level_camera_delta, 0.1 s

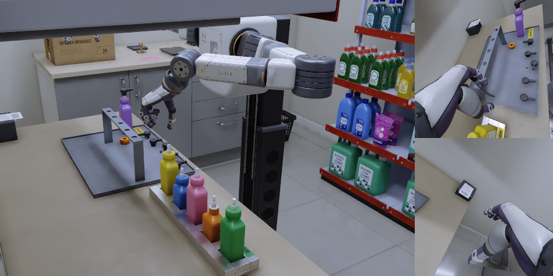R -498 315 1735, 0 100 0, -90 0 -43, 96, tips 15 -12 123, 21 106 124, 4 106 125, -13 107 122, -28 104 102. L -130 451 1163, 5 99 10, 93 -1 -38, 43, tips 15 -18 124, 24 -76 125, 6 -75 125, -10 -40 66, -21 -39 60. Base. Camera 640, 1 39 92, 100 -1 0

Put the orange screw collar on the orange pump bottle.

R500501500t500500500 L475507552503477500499t500500500i500500500r500499499l500500499 B500500500
